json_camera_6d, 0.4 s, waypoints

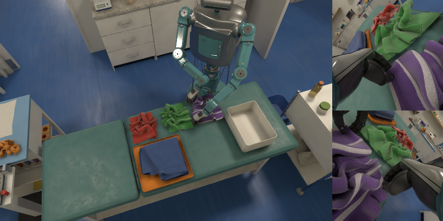R 220 -76 1869, 12 51 85, -90 42 -13, 7, tips 16 41 120, 21 58 122, 4 66 123. L 250 87 1761, 12 52 84, 93 -37 9, 16, tips 16 -34 122, 21 -63 124, 4 -67 124. Base. Camera 2253, -7 -54 -84
{"right": {"position": [0.220, -0.076, 1.869], "rotation": [0.423, 0.747, -0.513, -0.898, 0.422, -0.126], "gripper": 0.007, "thumb": [0.016, 0.041, 0.120], "index": [0.021, 0.058, 0.122], "middle": [0.004, 0.066, 0.123]}, "left": {"position": [0.250, 0.087, 1.761], "rotation": [-0.357, -0.771, 0.527, 0.926, -0.367, 0.089], "gripper": 0.016, "thumb": [0.016, -0.034, 0.122], "index": [0.021, -0.063, 0.124], "middle": [0.004, -0.067, 0.124]}, "base": [0.000, 0.000, 0.000]}

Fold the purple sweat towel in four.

{"right": {"position": [0.226, -0.077, 1.871], "rotation": [0.422, 0.748, -0.512, -0.897, 0.428, -0.114], "gripper": 0.000, "thumb": [0.018, 0.058, 0.114], "index": [0.020, 0.045, 0.118], "middle": [0.004, 0.056, 0.121]}, "left": {"position": [0.256, 0.086, 1.765], "rotation": [-0.357, -0.771, 0.527, 0.924, -0.376, 0.075], "gripper": 0.000, "thumb": [0.018, -0.059, 0.112], "index": [0.020, -0.046, 0.118], "middle": [0.004, -0.056, 0.121]}, "base": [0.000, 0.000, 0.000]}
